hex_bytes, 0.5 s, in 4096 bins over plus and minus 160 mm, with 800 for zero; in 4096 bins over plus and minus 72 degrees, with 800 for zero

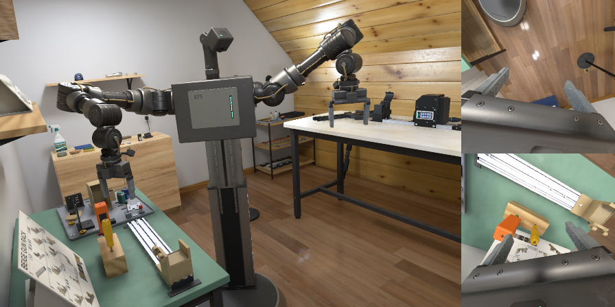R -438 411 1060, 0 100 1, 94 0 -34, 104. L 410 245 1153, 0 100 0, 100 0 -5, 110. Base. Camera 1527, -2 27 96, 100 9 0

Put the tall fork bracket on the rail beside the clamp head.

8008008008008008000EA8077FF802800800800000800800693
